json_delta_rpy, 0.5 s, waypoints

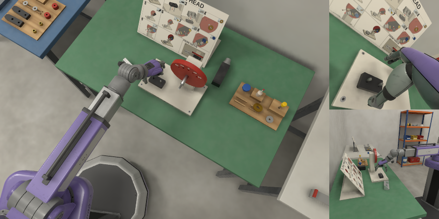R 663 -314 101, -2 -13 -99, 79 -61 6, 93, tips 15 -9 122, 24 103 119, 6 104 123, -9 32 78, -18 32 70. Base. Camera 181 -433 1201, 27 4 -96, 12 -99 -1

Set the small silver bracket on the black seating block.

{"arm": {"position": {"x": 32.1, "y": 54.4, "z": 27.3}, "rotation": {"roll": 6.5, "pitch": -11.0, "yaw": -34.4}, "thumb": {"thumb_x": 0.1, "thumb_y": -0.4, "thumb_z": 0.0}, "index": {"index_x": 0.0, "index_y": 0.5, "index_z": -0.5}, "middle": {"middle_x": 0.0, "middle_y": 0.6, "middle_z": -0.1}, "ring": {"ring_x": 0.1, "ring_y": -0.2, "ring_z": -0.8}, "little": {"little_x": 0.5, "little_y": 0.2, "little_z": 0.3}}}
